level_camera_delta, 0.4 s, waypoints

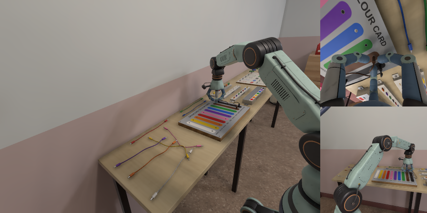R 325 454 980, 0 100 -1, 26 1 97, 21, tips 0 -19 133, 16 9 133, -16 9 133. Base. Camera 495, -4 42 91, 100 9 0

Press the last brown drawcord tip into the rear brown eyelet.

R499500500500499500491t500505500i495497500m504497500 B500500500
